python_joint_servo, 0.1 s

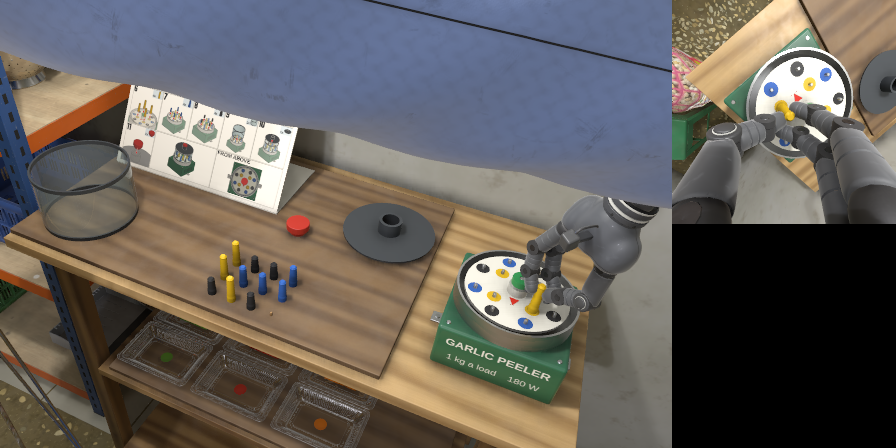R joints 82 57 -102 76 -68 14 39, 787 -527 170, -4 25 -97, 34 92 22, 0, tips 0 -8 173, 15 16 178, -15 -2 172. Torso joints 913. Camera 114 -702 752, 57 53 -63, 72 -69 7
arm.servo_j([1.432, 0.999, -1.783, 1.330, -1.186, 0.248, 0.685])
arm.gripper.move(0.000)
arm.move_thumb(0.000, -0.008, 0.173)
arm.move_index(0.015, 0.016, 0.178)
arm.move_middle(-0.015, -0.002, 0.172)
torso.move(0.913)

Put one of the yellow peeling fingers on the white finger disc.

arm.servo_j([1.434, 1.000, -1.780, 1.338, -1.187, 0.239, 0.693])
arm.move_thumb(0.000, 0.027, 0.149)
arm.move_index(0.015, -0.021, 0.160)
arm.move_middle(-0.015, -0.021, 0.160)
